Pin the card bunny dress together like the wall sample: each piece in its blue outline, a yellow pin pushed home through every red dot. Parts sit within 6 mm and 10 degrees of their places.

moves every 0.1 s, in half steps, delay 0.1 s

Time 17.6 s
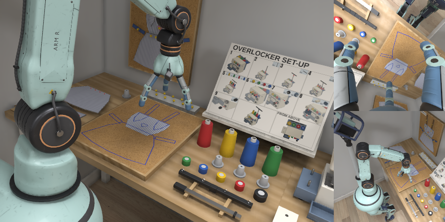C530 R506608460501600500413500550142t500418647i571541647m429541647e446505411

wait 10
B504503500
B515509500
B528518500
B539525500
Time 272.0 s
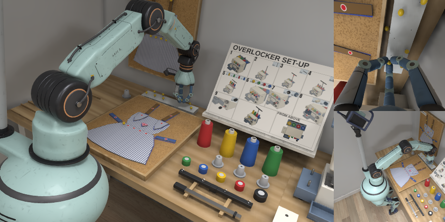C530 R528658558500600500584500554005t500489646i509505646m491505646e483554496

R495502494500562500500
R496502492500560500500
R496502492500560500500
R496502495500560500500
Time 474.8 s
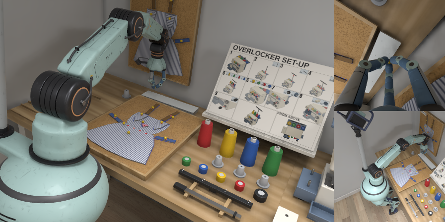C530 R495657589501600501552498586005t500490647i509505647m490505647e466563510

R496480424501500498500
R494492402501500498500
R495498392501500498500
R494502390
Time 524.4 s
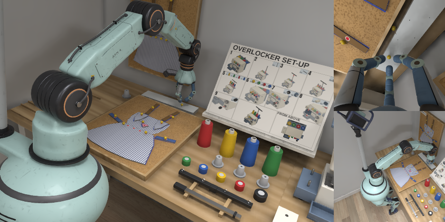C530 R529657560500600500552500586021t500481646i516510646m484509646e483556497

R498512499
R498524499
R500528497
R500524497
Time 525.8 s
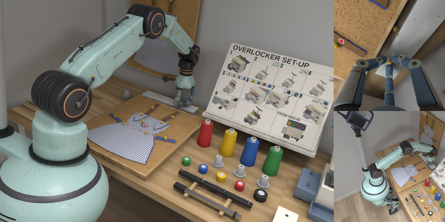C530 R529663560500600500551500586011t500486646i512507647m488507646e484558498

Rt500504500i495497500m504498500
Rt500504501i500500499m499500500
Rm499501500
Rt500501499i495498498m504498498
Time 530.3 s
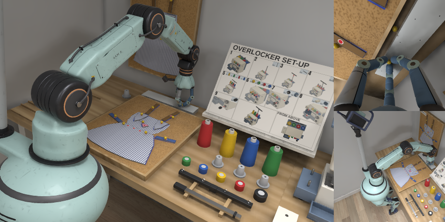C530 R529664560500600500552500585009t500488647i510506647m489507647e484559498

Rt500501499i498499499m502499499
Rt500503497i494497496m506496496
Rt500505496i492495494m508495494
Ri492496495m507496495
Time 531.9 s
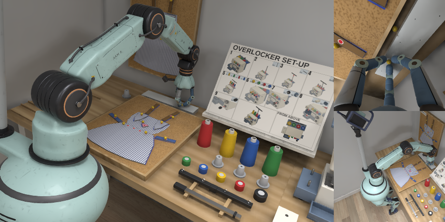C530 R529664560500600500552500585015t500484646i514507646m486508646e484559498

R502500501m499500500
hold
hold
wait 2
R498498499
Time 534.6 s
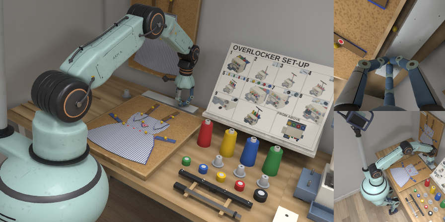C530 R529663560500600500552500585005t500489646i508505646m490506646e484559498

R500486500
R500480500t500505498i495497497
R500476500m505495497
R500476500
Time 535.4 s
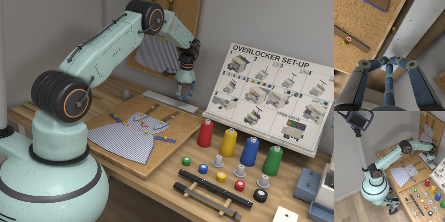C530 R529657560500600500552500585005t500489646i508504646m490505646e483555497

hold
R489488484t500506497
R476480466
R457482444498500499500
R447494428
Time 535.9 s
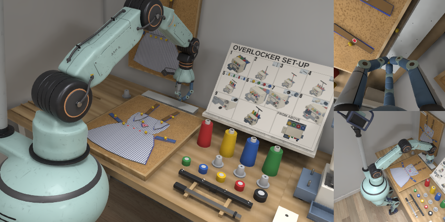C530 R525654555501600500552500585005t500489646i508504646m490506646e480546493

R441500422497500498500
R438502420
R438500420496500499500
R439500418496500499500
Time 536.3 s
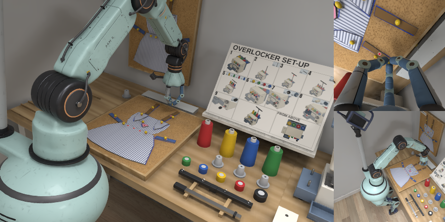C530 R512654538503600499552500585005t500489646i508504646m490506646e472532484

R440502421496500499500
R440502421496500499500
R440500421496500499500m507495496
R441500422496500499500
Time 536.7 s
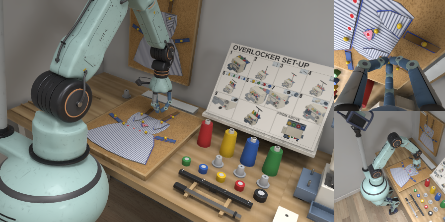C530 R499654520504600496552501585005t500489646i508504646m490506646e465523476

R441502422494500498500
R445502427
R456500443
R471500460498500499500
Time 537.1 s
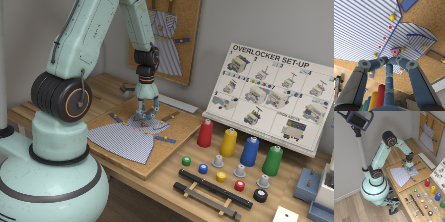C530 R487654504506600494552502585005t500489646i508504646m490506646e460517469

R486500479
hold
hold
hold
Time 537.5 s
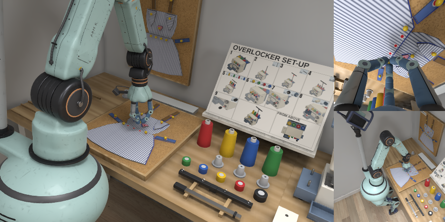C530 R484654500506600494552502585005t500489646i508504646m490506646e459516468

hold
R497508500499500502500
R497516500
R500516500499500502500
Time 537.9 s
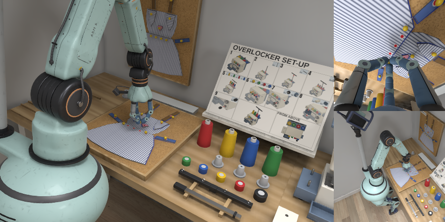C530 R484656500505600493552503585005t500489646i508504646m490506646e459517469

R500514500i496498498m507494495
R500510500
R500506500
hold
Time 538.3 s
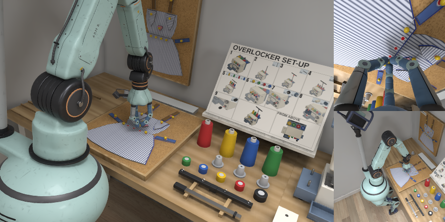C530 R484658500505600492552504585005t500489646i508504646m491505646e461518471

hold
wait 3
R500502500
hold
hold
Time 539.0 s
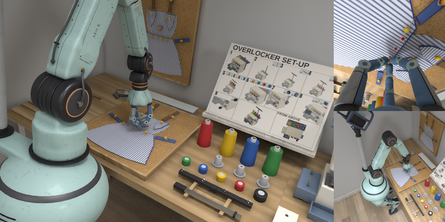C530 R484659500505600492552504585005t500489646i508504646m491505646e461518471

hold
R500502500
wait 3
Ri497497498m506494496
hold
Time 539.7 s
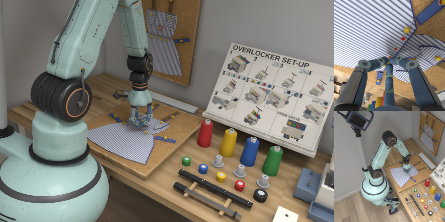C530 R484659500505600493552504585005t500489646i508504646m491505646e461518472

hold
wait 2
Rt499509495i493496496m509492494
R500500500t499517490i482490488m519486486
Rt499525483i472484477m529481475
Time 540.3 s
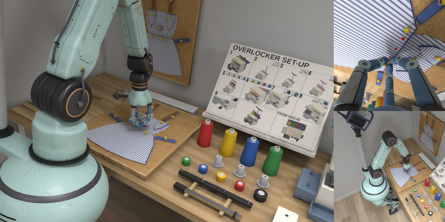C530 R484659500505600493552504585004t500490646i508504646m491505646e461518472

Rt499526482i471483475m530480472
Rt500521486i473485475m528485475
Rt500522485i472485474m529485474
hold
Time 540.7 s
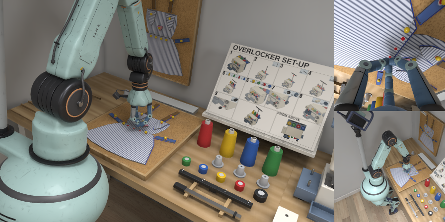C530 R484659500505600493552504585000t500493644i505503644m493503645e461518472

hold
R500498500t500519487i475486478m526486477
Rt500508495i488493490m514493490
R500498500t500494501i504502500m498502499
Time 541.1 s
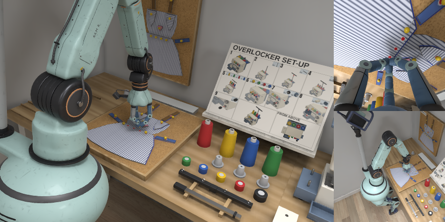C530 R484659500505600493552504585000t500493644i505503644m493503645e461518471

Rt500489503i510505502m492505502
Rm491506503
hold
Rm497502501
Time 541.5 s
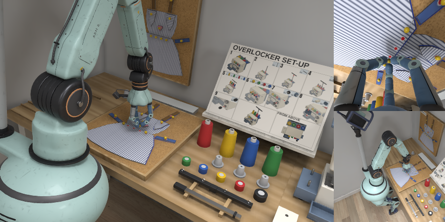C530 R484659500505600493552504585015t500483646i513508646m487507646e461518471

hold
hold
hold
hold
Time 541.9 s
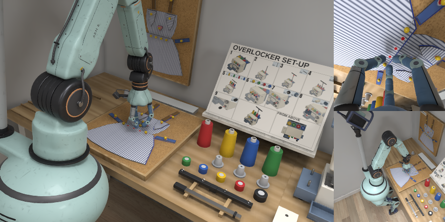C530 R484659500505600493552504585019t500482647i515509646m485508647e461518471

hold
hold
R500492510500488500500t500499500i501501500m499501500
R501486518500474503500
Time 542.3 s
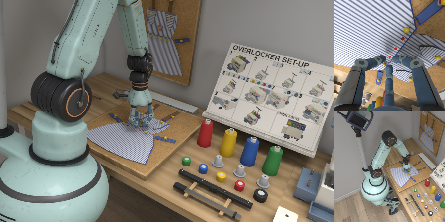C530 R484658500505600492551504586019t500482647i515509646m485508647e460518471

R503490520501458506500
R502498517502444507500
R502502514504436508500
R502500517505432506500
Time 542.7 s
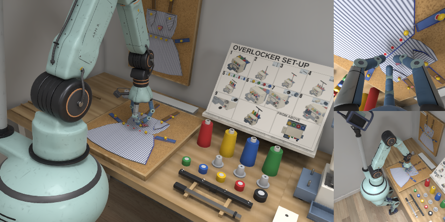C530 R484657504503600495518504598021t500481647i516509646m484509647e461518471

R502500517504434505500
R501502516504434505500
R501502511505446504500
R501500508503460502500
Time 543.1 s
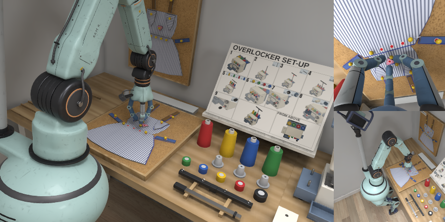C530 R484657507501600499469501595021t500481647i516509646m484509647e461519472

R501500506502478501500
hold
R500500500
R500500500500500500500
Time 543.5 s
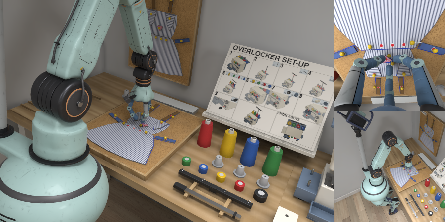C530 R485657508500600500456500590021t500481647i516509646m484509647e461519472

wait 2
R506504502t500506500i496498500m505497500
R514510505
R518512506t500506500i496498500
R517510508t500506500i496497500m505497500
Rt500506500i496497500m505497500
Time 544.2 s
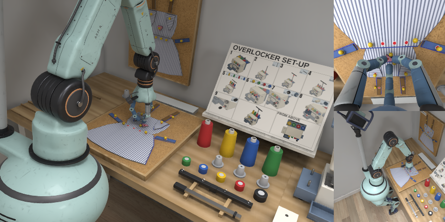C530 R488659510500600500456500590011t500488647i512507646m488507647e464521474

R502504501t500506500i496497500m505497500
R500510500t500506499i496497500m505497499
R500518500i496498500m505497499
R500514500t500503499i495497500
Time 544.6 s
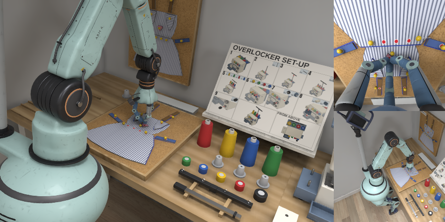C530 R488661510500600500456500590001t500493647i508505647m493505647e465522475

R500506500t500504498i496498498m504497497
Rt500506497i495497496m506496496
Ri495497496
Rm506496497
R500502500
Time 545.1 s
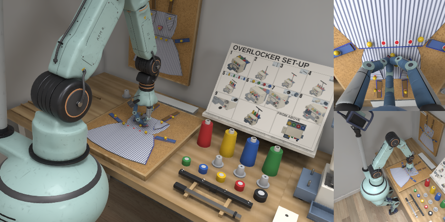C530 R488662510500600500456500590000t500494647i507504647m494504647e465523476

hold
R500502500
R500502500
R500504500
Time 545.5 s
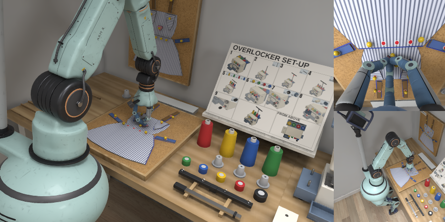C530 R488663510500600500456500590000t500494647i507504647m494504647e465523476

Rt500505498
R500502500m506497497
R500502500
R500504500
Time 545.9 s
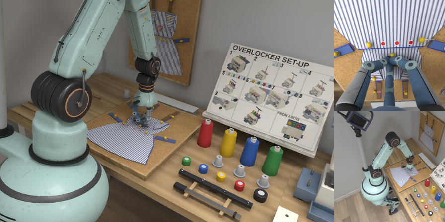C530 R488663510500600500456500590000t500494647i507505647m494505647e466523477

Rm505497497
R500500500t500506497i494496497m507495496
Rt500508496i491494495m510494494
hold
Rt500509496m510493494
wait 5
R504502498500504500500
R508502496500506500500
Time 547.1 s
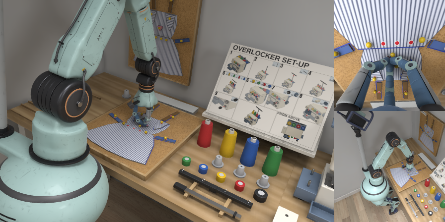C530 R488663510500600500458500591000t500495647i507505647m494505647e466523477

R509502495500508500500
R509502495500508500500
R509502495500508500500
R509502495500508500500
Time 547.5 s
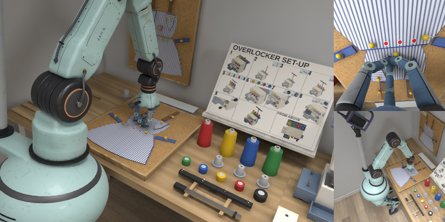C530 R490664509500600500463500593000t500495647i507505647m494505647e467523476

R510502493500508500500
R509502495500508500500
R505502496
hold
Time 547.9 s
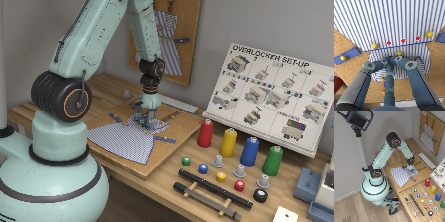C530 R492664508500600500468500595000t500495647i507505647m494505647e468523476

hold
R496490499t500505497i495497497m505495497
R490478500t500502498i497498498m503497498
R482474501t500494499i503501499m497501499
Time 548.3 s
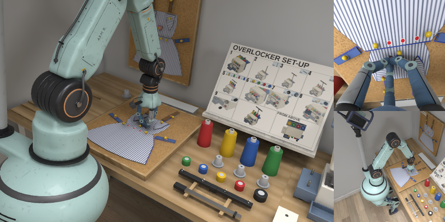C530 R491661508500600500468500595000t500494647i507505647m494505647e466522474

R473478502t500488499i508504499m491504499
R469484501499502502500t500488499i509505500m490505499
R472492501
R484496501t500497500m496502500
